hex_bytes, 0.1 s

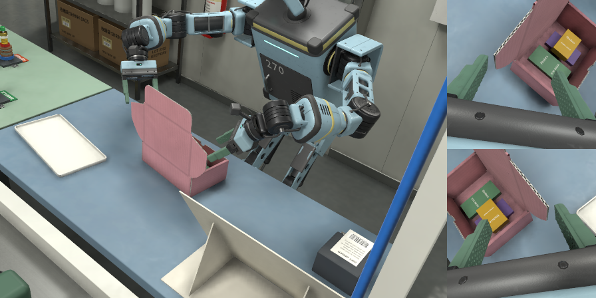R -173 732 1318, 21 69 -69, -96 3 -27, 81. L 72 731 1077, -68 70 20, 26 -3 97, 81. Base. Camera 933, 7 56 83, 99 -12 0

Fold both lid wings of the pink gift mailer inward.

8007FE8928087F78045718077F8892800800800553800800800
